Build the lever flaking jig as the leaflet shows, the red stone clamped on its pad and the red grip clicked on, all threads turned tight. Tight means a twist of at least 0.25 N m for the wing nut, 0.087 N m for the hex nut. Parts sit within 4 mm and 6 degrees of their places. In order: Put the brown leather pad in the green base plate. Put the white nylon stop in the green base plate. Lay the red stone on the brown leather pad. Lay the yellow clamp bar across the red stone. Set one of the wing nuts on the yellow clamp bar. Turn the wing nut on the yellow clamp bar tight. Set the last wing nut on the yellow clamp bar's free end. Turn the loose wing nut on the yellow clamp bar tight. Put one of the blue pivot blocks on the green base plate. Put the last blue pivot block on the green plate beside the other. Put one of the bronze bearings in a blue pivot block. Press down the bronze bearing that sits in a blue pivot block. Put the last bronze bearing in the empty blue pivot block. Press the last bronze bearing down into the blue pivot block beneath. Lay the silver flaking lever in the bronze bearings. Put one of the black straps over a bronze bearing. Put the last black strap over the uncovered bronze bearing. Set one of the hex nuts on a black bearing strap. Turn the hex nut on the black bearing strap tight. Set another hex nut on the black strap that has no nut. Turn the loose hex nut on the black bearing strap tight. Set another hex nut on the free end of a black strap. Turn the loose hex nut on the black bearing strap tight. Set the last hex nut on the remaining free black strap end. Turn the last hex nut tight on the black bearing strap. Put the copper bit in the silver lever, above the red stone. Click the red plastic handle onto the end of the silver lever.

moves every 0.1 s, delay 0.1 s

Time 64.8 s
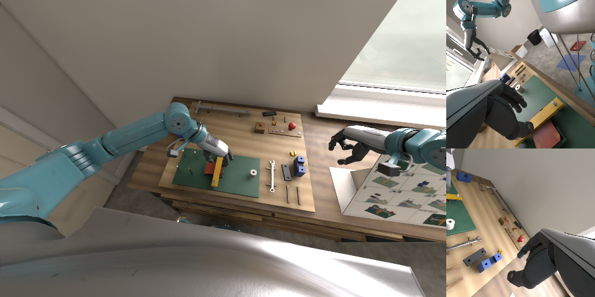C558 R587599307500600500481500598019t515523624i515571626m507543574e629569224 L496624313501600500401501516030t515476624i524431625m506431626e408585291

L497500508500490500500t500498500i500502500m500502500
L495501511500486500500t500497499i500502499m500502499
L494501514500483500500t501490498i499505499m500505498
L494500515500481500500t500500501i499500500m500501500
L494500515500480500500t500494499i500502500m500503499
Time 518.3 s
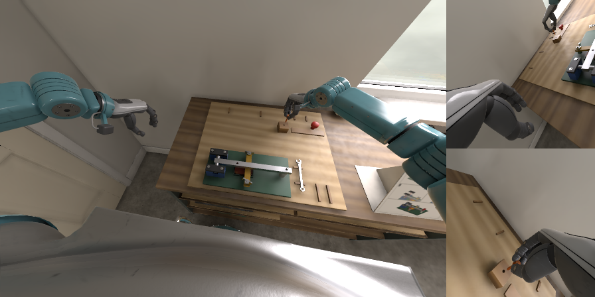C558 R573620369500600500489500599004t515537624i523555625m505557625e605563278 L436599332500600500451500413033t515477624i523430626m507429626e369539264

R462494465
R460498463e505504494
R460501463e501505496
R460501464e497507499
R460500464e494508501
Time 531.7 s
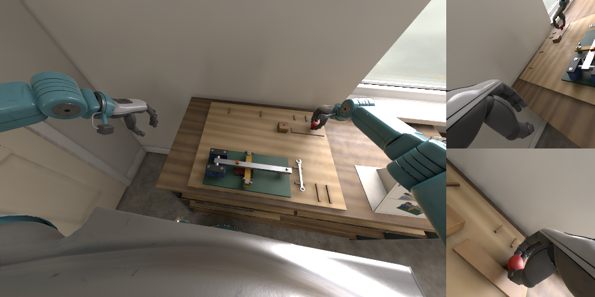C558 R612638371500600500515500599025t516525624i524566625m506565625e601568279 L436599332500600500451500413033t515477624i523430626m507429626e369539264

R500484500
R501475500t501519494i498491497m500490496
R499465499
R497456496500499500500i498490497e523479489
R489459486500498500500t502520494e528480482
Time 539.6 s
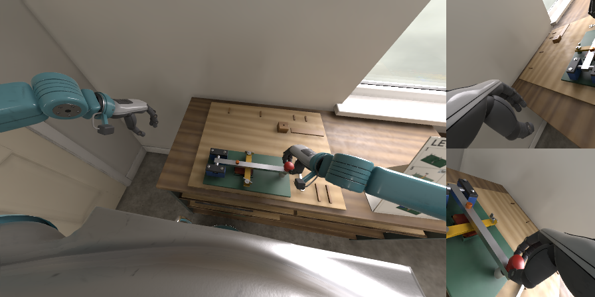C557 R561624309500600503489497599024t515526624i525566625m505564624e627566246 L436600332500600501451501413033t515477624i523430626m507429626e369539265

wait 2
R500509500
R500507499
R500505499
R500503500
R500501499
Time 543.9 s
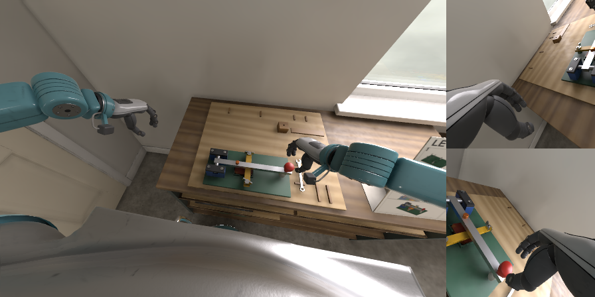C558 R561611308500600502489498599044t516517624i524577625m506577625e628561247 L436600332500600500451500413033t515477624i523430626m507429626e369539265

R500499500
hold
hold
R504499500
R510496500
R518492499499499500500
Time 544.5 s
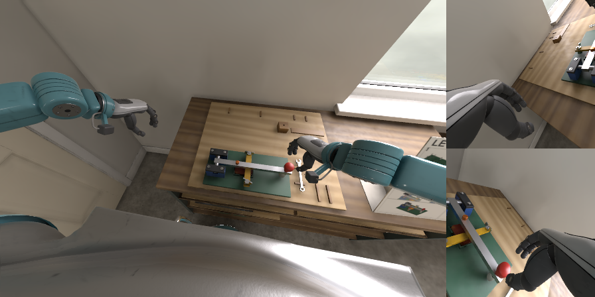C558 R562610308500600502489498599044t516517624i524577625m506577625e629559245 L436600332500600500451500413033t515477624i523430626m507429626e369539264

R526489499499498500500
R535485499499497500500
R540483499499496500500
R538483499499497501500
R532487499499498501500
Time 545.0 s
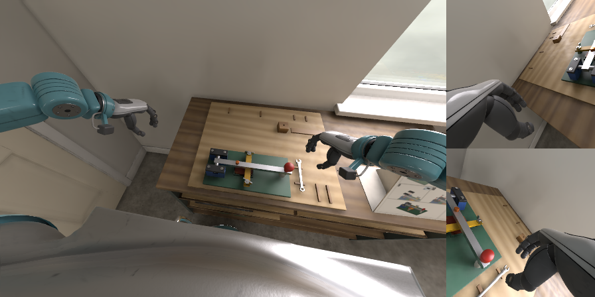C558 R578603307500600501484499599044t516517624i524577625m506577625e635548230 L436599332500600500451500413033t515477624i523430626m507429626e369539265

R522490499
R513494499500499500500
R506498500
hold
R500500500
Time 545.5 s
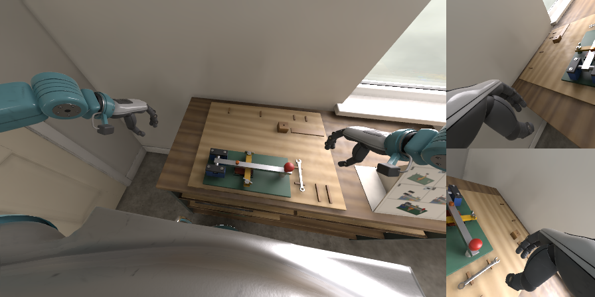C558 R587600307499600500482500598044t516517624i524577625m506577625e636544225 L436600332500600500451500413033t515477624i523430626m507429626e369539265

R500500500
hold
hold
hold
hold
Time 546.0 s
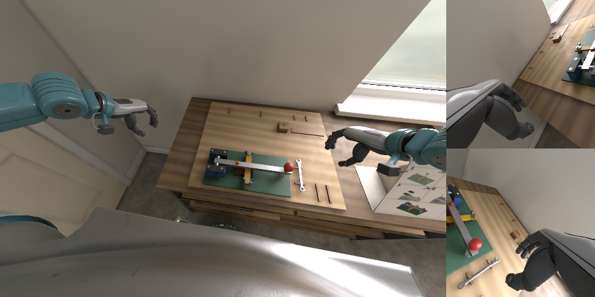C558 R587600307499600500482500598044t516517624i524577625m506577625e636544225 L436600332500600500451500413033t515477624i523430626m507429626e369539265

hold
hold
hold
hold
hold
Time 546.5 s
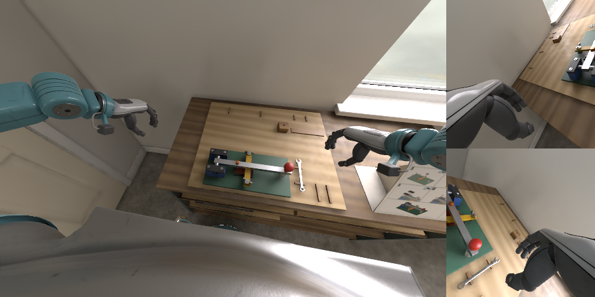C558 R587600307499600500482500598044t516517624i524577625m506577625e636544225 L436600332500600500451500413033t515477624i523430626m507429626e369539265

done
